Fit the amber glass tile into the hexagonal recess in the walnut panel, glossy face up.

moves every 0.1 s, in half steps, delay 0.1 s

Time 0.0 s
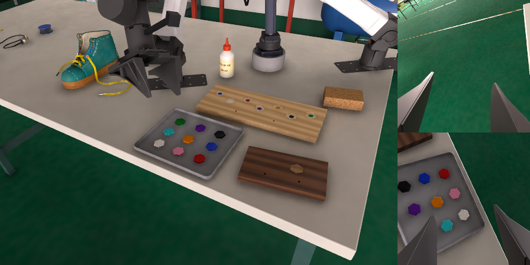C540 R476587378513579440436460435075 L631586399490534406422556529075

hold
R508502501504494496500
R518504504511486489483
R536512504520476480500
R556520506527464473473
R568536505530456467500
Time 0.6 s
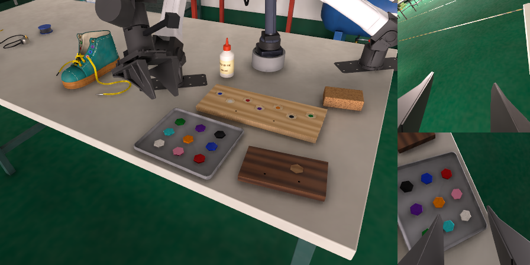C540 R478589377521582447438469428038 L631586399490534406422556529075

R570550500530452465500
R564560499526454465500
R556562500520458468500
R542550501511468475500
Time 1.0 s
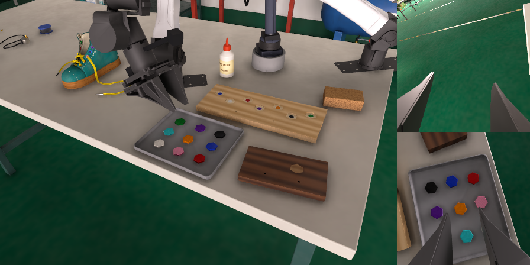C540 R486597377541585466449491415037 L631586399490534406422556529075

R530534499504476482500
R520518498497484488500
hold
R508500497
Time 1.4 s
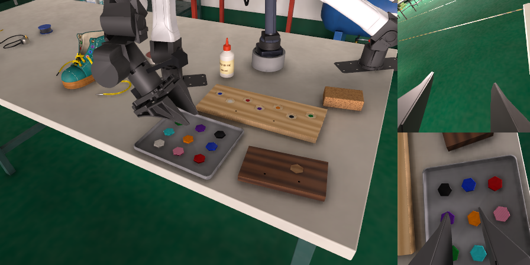C540 R490604378552582476458500409037 L631586399490534406422556529075

hold
R504498496496496498500
R494508495499494506500
R483522490502492516500
